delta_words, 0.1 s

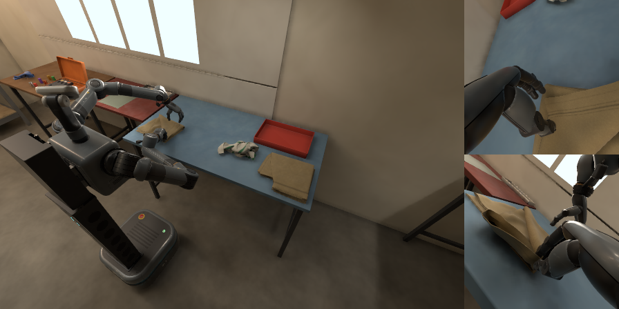R -472 918 1085, 2 91 40, 6 -40 91, 0, tips 16 38 123, 24 55 126, 6 53 126, -13 47 121. L -411 884 1259, -21 98 -2, -98 -21 -8, 56, tips 17 -10 123, 27 -83 125, 6 -82 124, -16 -83 121. Base. Camera 965, 1 70 71, 100 -1 0

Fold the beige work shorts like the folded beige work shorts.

R right 0t505529486i498480490m500487493r500500500 L right 5 down 2 cw 1 open 1t500500500i500501500m500500501r499500500 B500500500
